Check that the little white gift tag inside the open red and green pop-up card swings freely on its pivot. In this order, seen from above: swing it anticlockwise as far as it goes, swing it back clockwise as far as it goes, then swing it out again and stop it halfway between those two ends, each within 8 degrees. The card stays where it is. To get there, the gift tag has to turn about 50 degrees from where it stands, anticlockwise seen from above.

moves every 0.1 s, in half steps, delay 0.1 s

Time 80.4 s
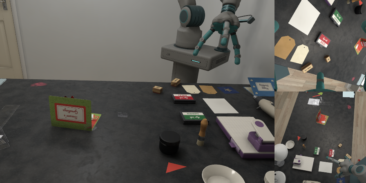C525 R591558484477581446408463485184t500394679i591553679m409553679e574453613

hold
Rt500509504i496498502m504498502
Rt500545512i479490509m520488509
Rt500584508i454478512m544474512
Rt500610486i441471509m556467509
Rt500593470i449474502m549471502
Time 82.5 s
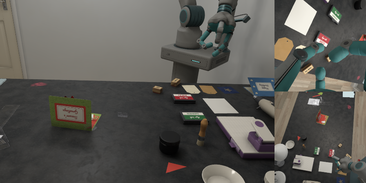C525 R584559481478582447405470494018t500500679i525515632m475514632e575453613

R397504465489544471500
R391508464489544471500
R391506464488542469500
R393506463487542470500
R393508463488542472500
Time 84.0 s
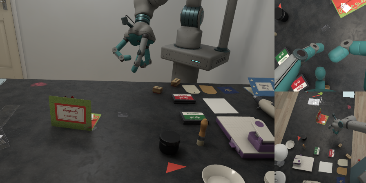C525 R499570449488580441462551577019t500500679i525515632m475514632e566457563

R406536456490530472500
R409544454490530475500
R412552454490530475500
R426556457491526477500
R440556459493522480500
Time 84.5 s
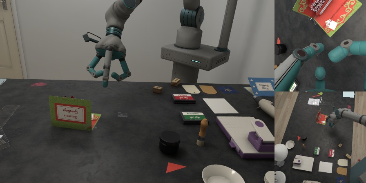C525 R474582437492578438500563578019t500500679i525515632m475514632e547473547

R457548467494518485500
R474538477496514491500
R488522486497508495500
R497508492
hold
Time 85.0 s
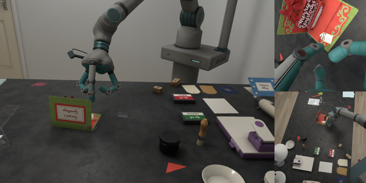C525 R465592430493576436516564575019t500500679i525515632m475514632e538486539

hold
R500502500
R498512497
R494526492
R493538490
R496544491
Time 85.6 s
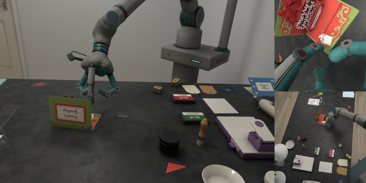C525 R464595429492576436516564575019t500500679i525515632m475514632e537489537

R497538495
R499528498
R500518500
R500512500
R497506500
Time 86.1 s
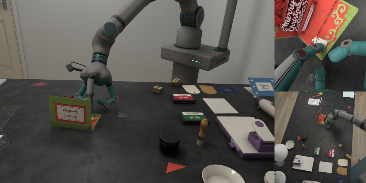C525 R464604428492576436516564575019t500500679i525515632m475514632e535495535

R492502499
R488500496
R487500495
R487500495
R487500492
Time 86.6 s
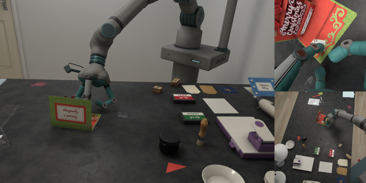C525 R461605427492576436516564575019t500500679i525515632m475514632e533497534

R488500489
R489500488
R493500490
R495500493
hold
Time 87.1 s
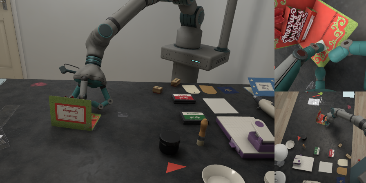C525 R458605424492576436516564575019t500500679i525515632m475514632e532500533

R499500498
hold
hold
R502500503
R507500507
R510500510
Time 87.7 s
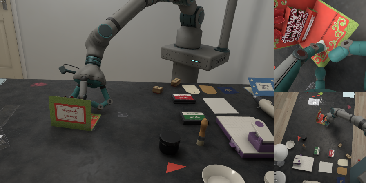C525 R458605424492576436516565575019t500500679i525515632m475514632e532500533

R514502512
R515502511
R519502509
R519500506
R520502503
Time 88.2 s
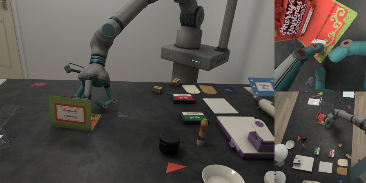C525 R462605427492576436516565574019t500500679i525515632m475514632e534497534

R519502499
R518502497
R515502497
R512502496
hold
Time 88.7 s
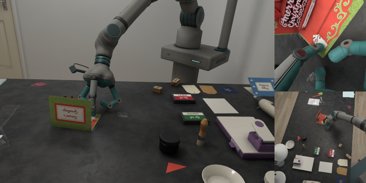C525 R467605427492576436516565575019t500500679i525515632m475514632e536494535

R504502499502500499500
hold
R500502500t500501499
hold
R496502501
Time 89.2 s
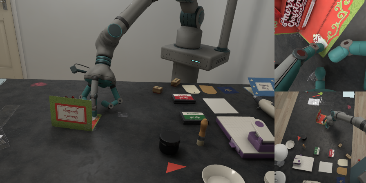C525 R467605426492576436516564575019t500499679i525515632m475514632e536494534

R492502503
R488500504t500502500
R484500502
R483500500
R484502499t500502499
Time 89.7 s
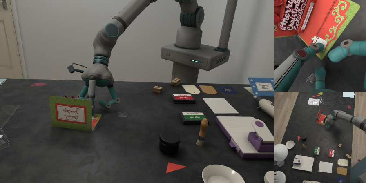C525 R465605427492577436516564575019t500500680i525515632m475514632e535495534

R487502499
R492502499
Rt500502498
R497502500
hold
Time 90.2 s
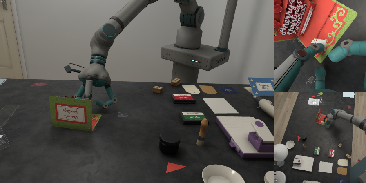C525 R462605426492577436516564575019t500500679i525515632m475514632e534496534

hold
hold
R500498500
R500494500t500501500
R500482500
R498466501t500499501
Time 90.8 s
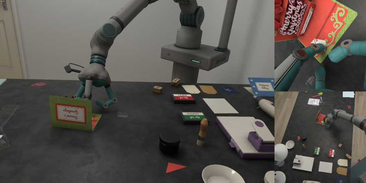C525 R462605426492577436516564575019t500501678i525515632m475514632e534496534

R499450506
R501442512
R503434522
R504426534
R504424544
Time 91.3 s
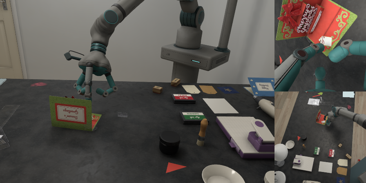C525 R463592429492576436516564575019t500501679i525515632m475514632e537487538

R505432548
R507444544
R505458535
R504480519
R502494506
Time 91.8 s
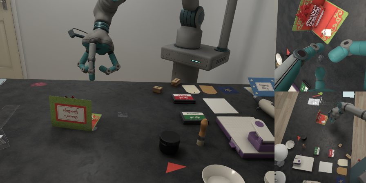C525 R464575441492576436516565575019t500501679i525515632m475514632e542474548

hold
hold
Rt500499500
Rt500484506i504502513m496502513
R500500500t500458511i521512537m479512537
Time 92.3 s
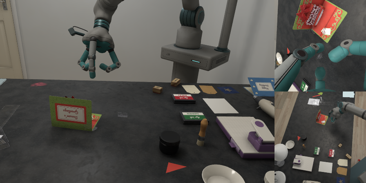C525 R464574441492577436516564575019t500500679i525515633m475515633e542473548

Rt500425507i549528545m451528545
Rt500421497i559534530m441534530
Rt500438489i541524510m459524510
Rt500468491i518510500
Rt500487495i508505498m492505498
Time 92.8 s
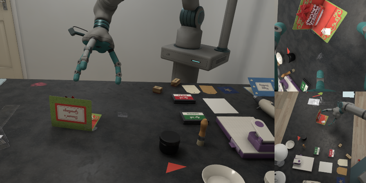C525 R464574441492577436516564575177t500402682i585550680m415549680e542473548

Ri505503499
Rm496502499
hold
hold
hold
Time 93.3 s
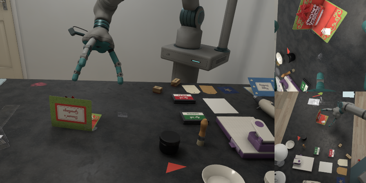C525 R464574441492577436516564575184t500394679i592553679m408553679e542473548

hold
hold
hold
hold
hold
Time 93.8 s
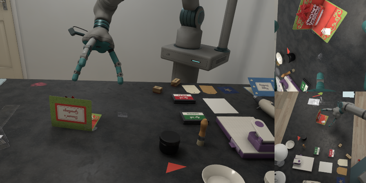C525 R464574441492577436516564575184t500394679i592553679m408553679e542473548

done
